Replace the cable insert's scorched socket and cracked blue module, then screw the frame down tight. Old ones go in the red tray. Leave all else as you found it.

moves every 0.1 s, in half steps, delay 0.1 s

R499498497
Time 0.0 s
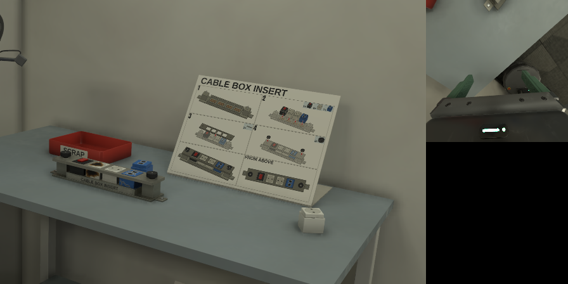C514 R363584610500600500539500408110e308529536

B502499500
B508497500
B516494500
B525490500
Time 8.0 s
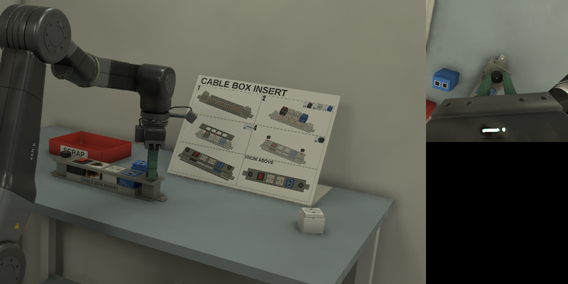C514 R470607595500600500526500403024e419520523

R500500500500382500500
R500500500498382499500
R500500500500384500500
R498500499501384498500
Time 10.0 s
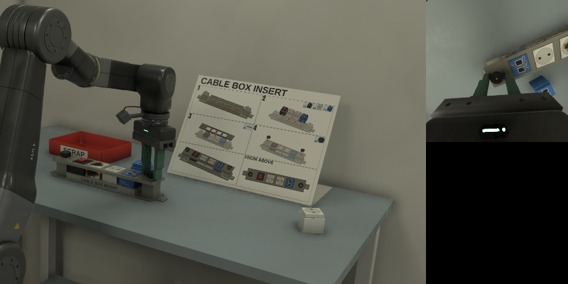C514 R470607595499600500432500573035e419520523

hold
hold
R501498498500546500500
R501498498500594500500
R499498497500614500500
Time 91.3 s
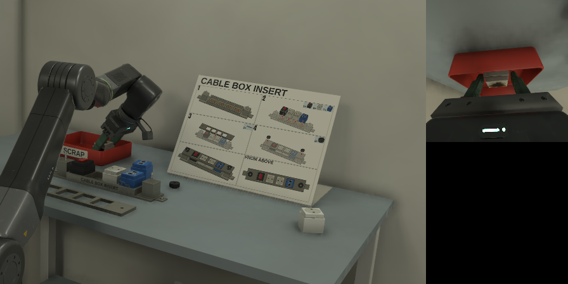C514 R425614672446579528454499411061e423551570

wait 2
R498458499
R503424495500502500500
R531428472501508498500
R561458448500514500503
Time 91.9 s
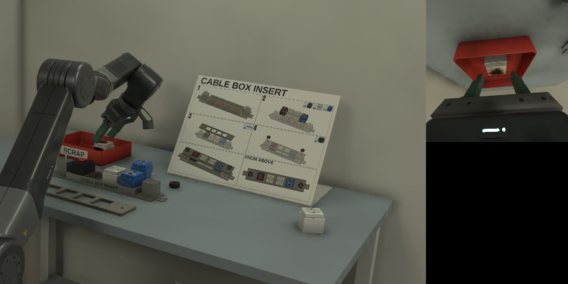C514 R426604672446579528453500412061e423549569

R578478434500518500500
R580490431500518500500
R581496429500516500500
R584498428500516500500
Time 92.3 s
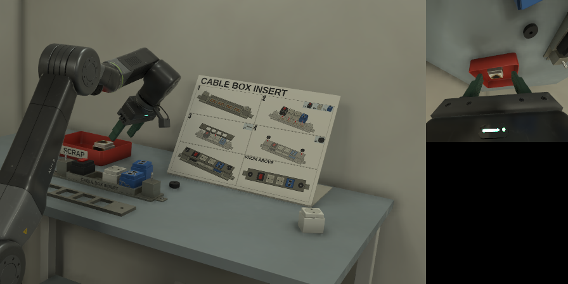C514 R441600660450579534443500418064e427540557

R584498428500518500500
R581496429501518498500
R581496429501516498500
R584498428500516500504
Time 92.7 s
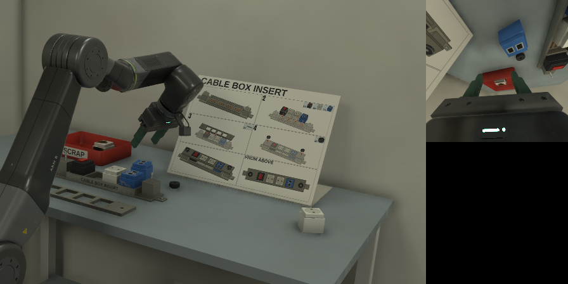C514 R461600644455579542432500427064e433534546

R584498428500518500500
R583498430500518500505
R581496429500518500500
R584498428500518500500
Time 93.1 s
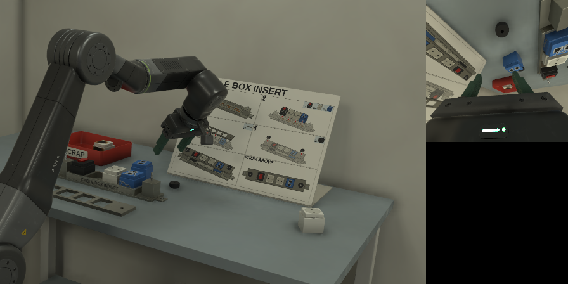C514 R477600631460579547424500435069e437530537

R582496427501518498500
R582496427501516498500
R581498429501516498500
R583498430500518500503
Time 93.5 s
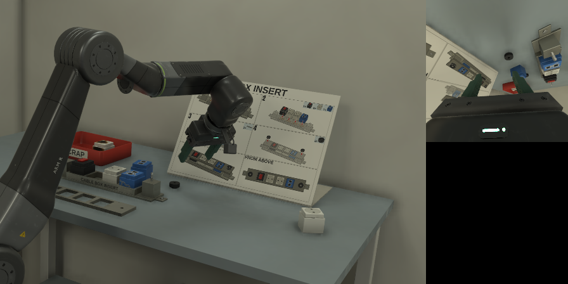C514 R497600614467578553416501446069e442529530

R583498430500518500500
R584498428500518500500
R584498428500518500500
R584496428501518498500
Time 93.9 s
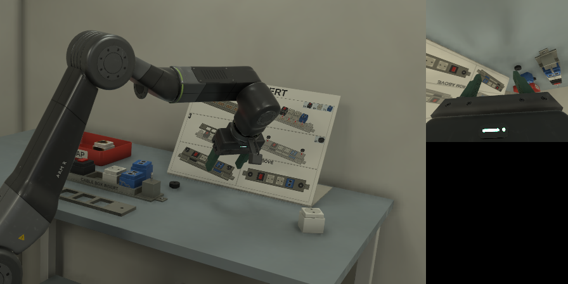C514 R513600601473578556410501457072e449529524

R581496429501516498500
R581498429500516500500
R583498430500518500500
R584498428500518500500
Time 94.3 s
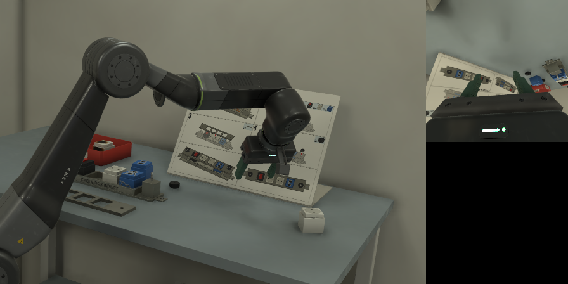C514 R533599584482578560405501470072e457532519

R582498427500518500500
R583498430500518500500
R579498433500516500500
R574502437502514501500
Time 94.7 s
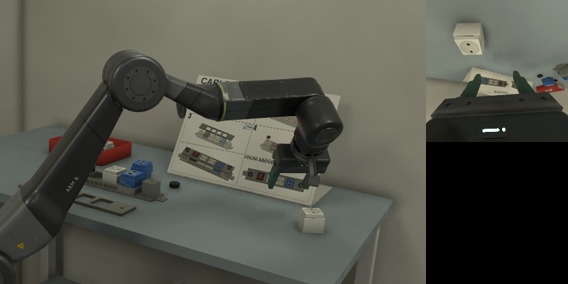C514 R549599571489578562402500481072e466536514

R557510450502510501500
R536518466500506500500
R516512484
hold
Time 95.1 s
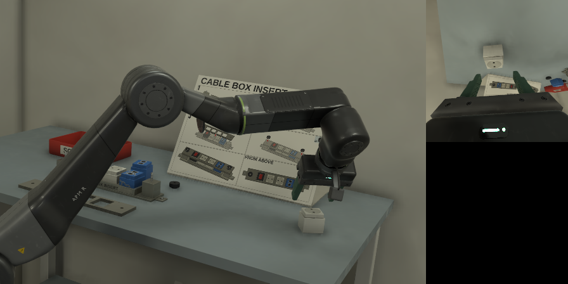C514 R563602560493577563401500489072e474542511

hold
hold
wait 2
R496498502
hold
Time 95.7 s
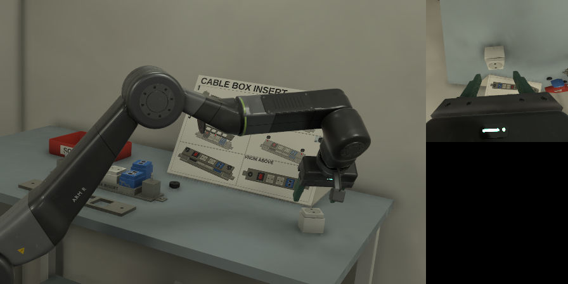C514 R563602560493577563401500489072e475542511

hold
hold
R500520504
R502542508500502500500
R501552510
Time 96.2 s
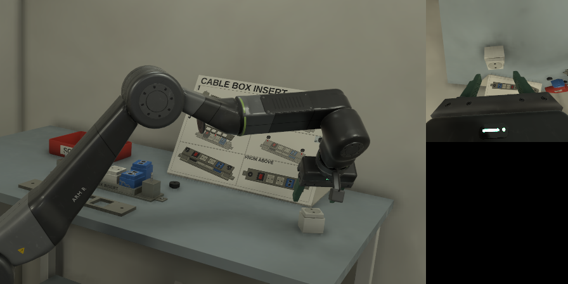C514 R563603561493577563401500489072e475543511

R499544509
R498532508
R497520505
R498510503
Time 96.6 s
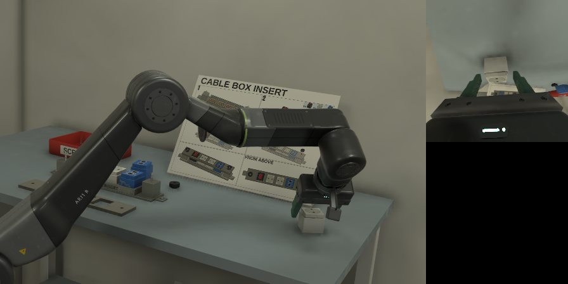C514 R563613563493577563401500490072e477545512

hold
hold
R498498499500500500460
R498498499500500500460
R498498499500500500460
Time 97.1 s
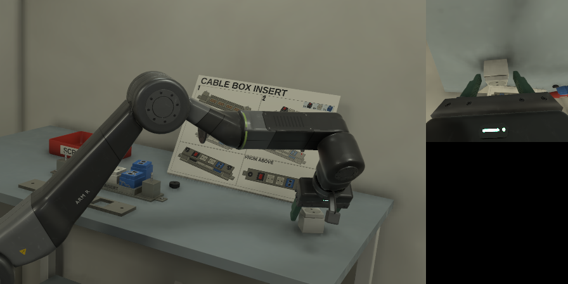C514 R563615563493577563401500490072e477545513

hold
R498498499500500500460
R498498499500500500490
R498498499500500500490
R498498499500500500490
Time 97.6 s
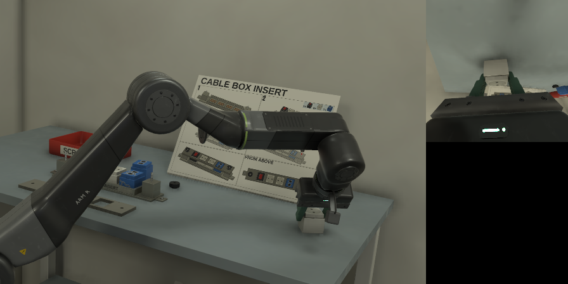C514 R563614563493577563401500490047e477545513

hold
hold
R497498501
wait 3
R498486499
R498472499
R493448500501494498500
R486426504501488498500
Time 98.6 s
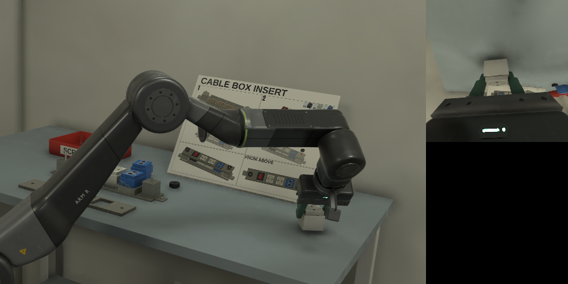C514 R563612563493577563401499490047e476544512

R477408507499482497500
R467404513498480499500
R439426525500478500500
R413458535502476501500
